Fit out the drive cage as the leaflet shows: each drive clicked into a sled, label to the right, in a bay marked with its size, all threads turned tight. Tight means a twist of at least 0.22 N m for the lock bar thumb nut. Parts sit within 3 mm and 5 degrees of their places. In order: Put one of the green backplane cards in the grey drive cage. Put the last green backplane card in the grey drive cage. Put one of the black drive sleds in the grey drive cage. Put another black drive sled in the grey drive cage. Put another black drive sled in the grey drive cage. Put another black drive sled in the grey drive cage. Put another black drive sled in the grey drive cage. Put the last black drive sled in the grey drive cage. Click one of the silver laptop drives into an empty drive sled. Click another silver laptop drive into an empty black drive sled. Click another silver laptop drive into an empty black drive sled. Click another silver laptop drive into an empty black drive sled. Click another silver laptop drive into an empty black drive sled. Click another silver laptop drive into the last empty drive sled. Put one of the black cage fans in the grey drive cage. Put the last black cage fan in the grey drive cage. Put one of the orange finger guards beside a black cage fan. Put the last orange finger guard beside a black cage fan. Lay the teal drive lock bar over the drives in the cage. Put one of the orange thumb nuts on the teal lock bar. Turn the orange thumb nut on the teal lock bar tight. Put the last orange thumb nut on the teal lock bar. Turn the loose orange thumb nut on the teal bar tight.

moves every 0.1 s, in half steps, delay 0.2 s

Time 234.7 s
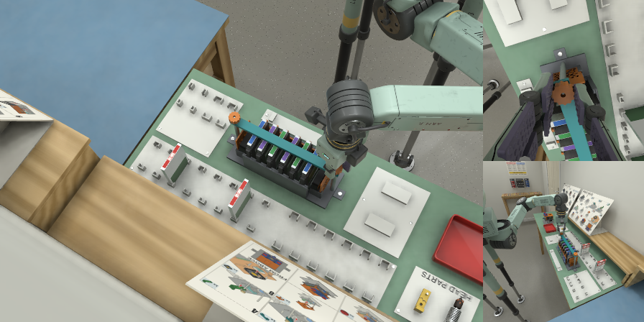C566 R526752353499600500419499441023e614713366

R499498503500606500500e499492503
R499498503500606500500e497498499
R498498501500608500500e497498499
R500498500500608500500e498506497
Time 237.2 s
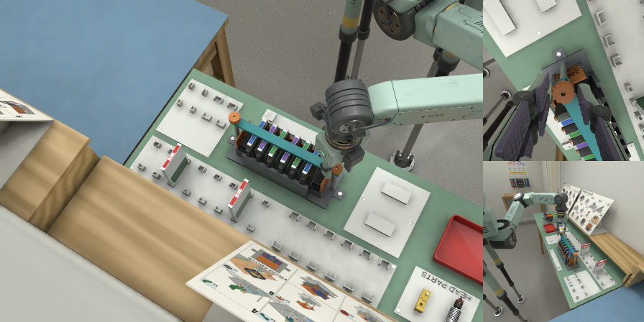C566 R526752354500600500420500440032e614704370

R500500500500390500500e500502500
R500500500500388500500e501498502
R500500500500392500500e500498500
R500500500500390500500e502502499
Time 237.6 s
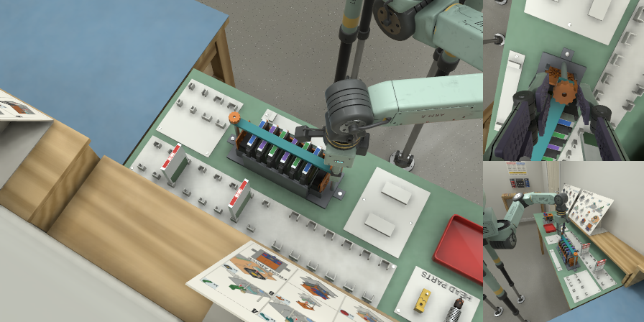C566 R526752354500600500489500401032e614704370

R500500500500392500500e501498502
R500500500500390500500e500502500
R500498500500390500500e500498500
R500500500500392500500e500498500
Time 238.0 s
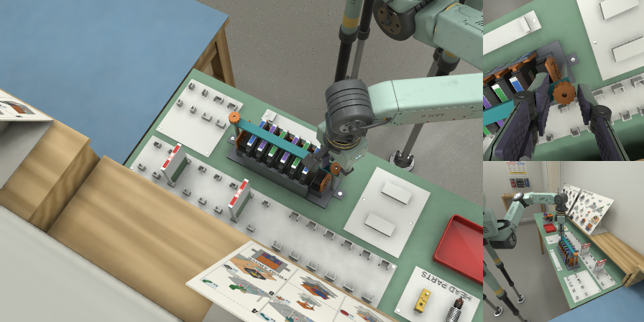C566 R526752354500600500567500425032e614704370

R500500500500390500500e500500500
R500500500500392500500e499496503
R500500500500394500500e499502498
R500500500500392500500e500500500
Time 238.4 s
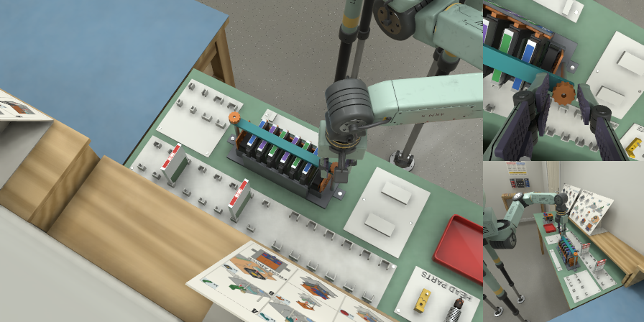C566 R526752354500600500600500499032e614704370

R500500500500390500500e500500500
R500500500500392500500e499502498
R500500500500392500500e499494503
R500500500500400500468
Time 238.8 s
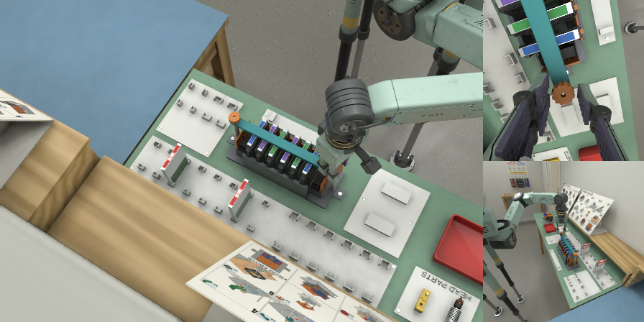C566 R526752354500600500569500573032e614703370

R500500500500436500500
R500500500501478502500
R500500500
hold
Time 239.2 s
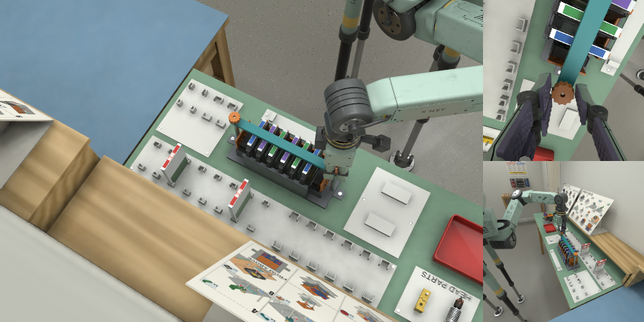C566 R526752354500600499518501598024e614699372

hold
hold
hold
R500500500500546500500
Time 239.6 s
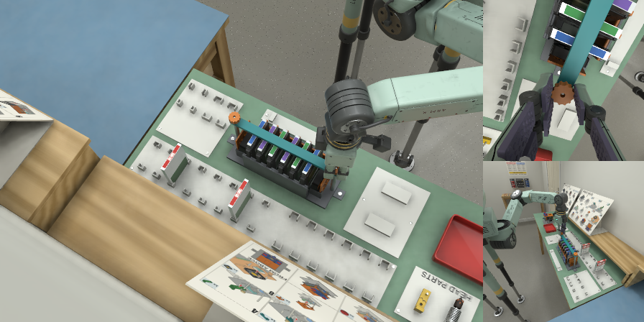C566 R526752354500600500517500599023e615700373

R500500500499590498500e498548472
R500500500499608498500
R500500500500608500500
R500500500500608500500
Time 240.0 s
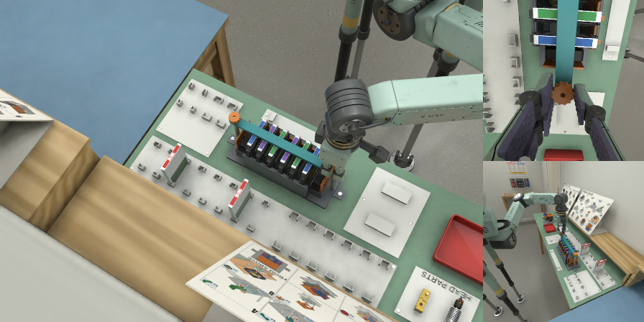C566 R526752354500600500557500582023e614704370

R499500498500608500500e496518491
R497500499500608500500e501496502
R497500499500608500500e500498500
R497500499500606500500e500500500
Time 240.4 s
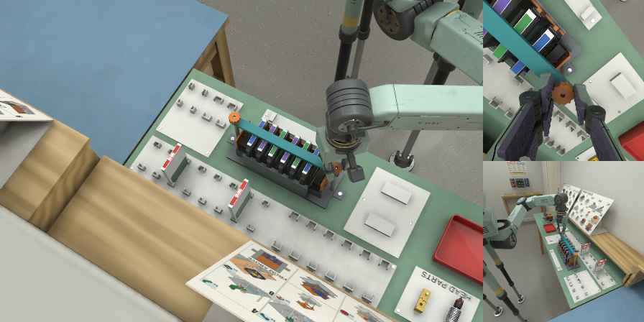C566 R527752354500600500599500515023e613712366

R498500501500606500500e499504498
R498500501500606500500e499494503
R498500501500606500500e499502498
R497500502500608500500e499502498
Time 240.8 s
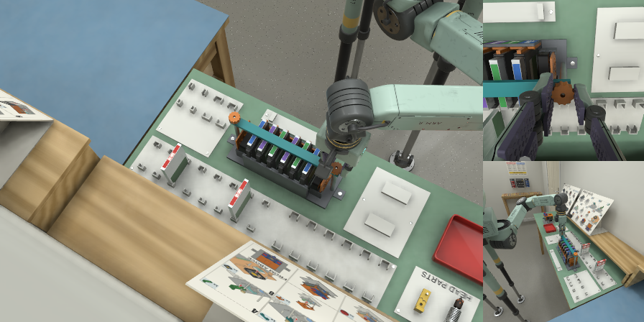C566 R527752353500600499579500438023e614713366

R497500502500610500500e497498499
R497500502500606500500e499494503
R497500502500606500500e499492503
R498500504500606500500e500498500
